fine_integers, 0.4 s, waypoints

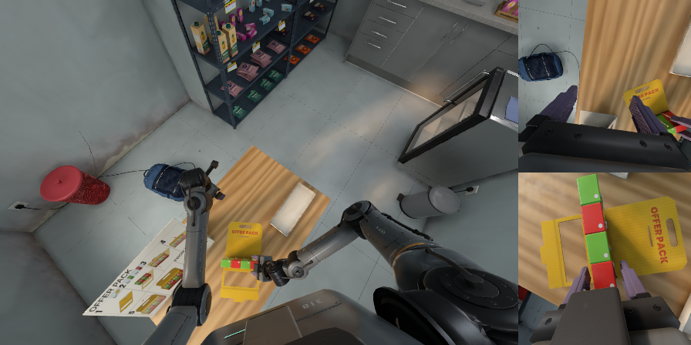R 115 36 81, 17 44 -88, 94 -35 0, 56. L 473 115 262, 9 -9 -99, -82 -57 -2, 94. Base. Head -17 69. Camera 214 -17 1010, 35 -11 -93, -30 -95 0
11521,3625,8103,-23083,-15977,-5799,5637,47298,11534,26236,27425,-14415,1837,9400,0,0,0,-3015,11989

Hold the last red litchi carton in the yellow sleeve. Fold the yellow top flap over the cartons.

11434,3268,9322,-23091,-15964,-5804,5637,37811,12348,24144,24574,-19601,2742,6100,-2,14,2,-3030,11975
